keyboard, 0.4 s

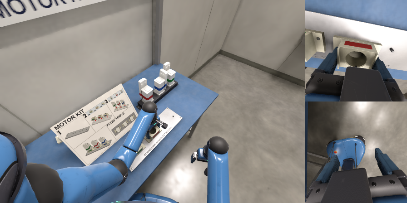R 264 766 217, 0 100 0, 98 0 -19, 94. L 2 778 401, 7 99 -7, 69 0 72, 82. Base. Camera 835, 0 77 64, 100 0 0

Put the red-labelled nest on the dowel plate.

L> f8 s1 x24
